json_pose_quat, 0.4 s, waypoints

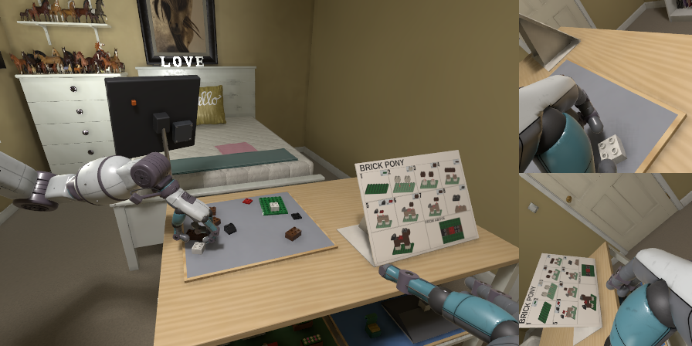R 670 -533 253, 52 82 -24, 76 -57 -31, 119, tips 21 -14 152, 30 130 154, 6 130 155. L 577 29 42, 0 0 -100, -69 72 0, 24, tips 24 -27 133, 25 -89 135, 9 -54 93. Base. Camera 303 -574 541, 60 69 -40, 75 -66 0
{"right": {"position": [0.670, -0.533, 0.253], "rotation": [0.379, -0.742, -0.265, -0.484], "gripper": 0.119, "thumb": [0.021, -0.014, 0.152], "index": [0.030, 0.130, 0.154], "middle": [0.006, 0.130, 0.155]}, "left": {"position": [0.577, 0.029, 0.042], "rotation": [0.001, 0.371, -0.928, 0.001], "gripper": 0.024, "thumb": [0.024, -0.027, 0.133], "index": [0.025, -0.089, 0.135], "middle": [0.009, -0.054, 0.093]}, "base": [0.000, 0.000, 0.000]}

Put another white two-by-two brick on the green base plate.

{"right": {"position": [0.670, -0.533, 0.252]}, "left": {"position": [0.580, 0.026, 0.015], "rotation": [0.000, 0.376, -0.927, -0.003], "gripper": 0.021, "thumb": [0.024, -0.028, 0.134], "index": [0.025, -0.087, 0.135]}}
